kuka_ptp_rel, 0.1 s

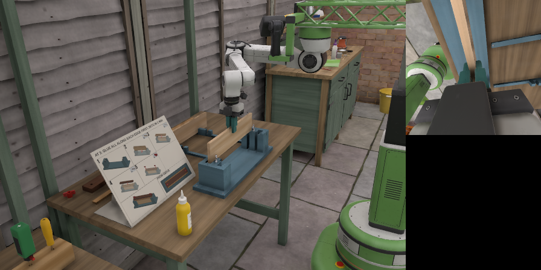R joints -2 94 -98 128 88 -81 41, 571 363 189, 0 0 -100, 100 -3 0, 12. Torso joints 464. Base. Camera -84 1691 800, 48 -79 -39, -86 -50 -4

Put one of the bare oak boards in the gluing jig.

PTP_REL {A1 0.02, A2 -0.21, A3 -0.29, A4 -0.01, A5 -0.35, A6 0.10, A7 0.01}
GRIP(0.0)
